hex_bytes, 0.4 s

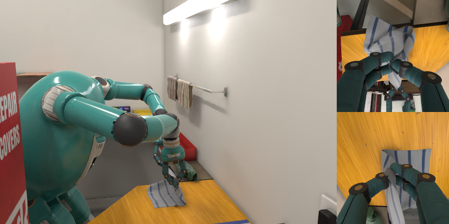R 26 481 1160, 10 99 8, -98 11 -16, 0, tips 0 -4 146, 12 4 147, -12 5 147. L -17 487 1376, 8 82 -57, 100 -6 5, 0, tips 0 6 143, 12 -7 145, -12 -6 144. Base. Camera 1276, 0 18 98, 100 0 0

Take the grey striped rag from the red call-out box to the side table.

80185382388B7F7801FF380080080080080080080080080080B7B48257A88EA850FEC800800800800800800800800800800800800
